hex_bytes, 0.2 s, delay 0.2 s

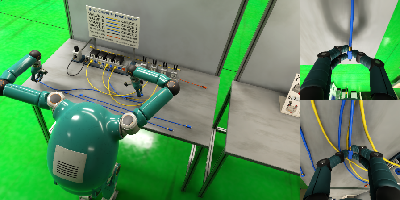R 31 1240 1221, 26 97 4, -6 -3 100, 6, tips 0 -12 145, 12 10 146, -12 12 147. L -715 1246 1315, -20 98 6, -36 -2 -93, 6, tips 0 12 144, 12 -9 146, -12 -12 146. Base. Camera 1293, 6 73 69, 100 -8 0

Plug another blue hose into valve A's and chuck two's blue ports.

77584F78677174E6FBFFF80080080080080080080080080088F7957438157318D1FFF800800800800800800800800800800800800
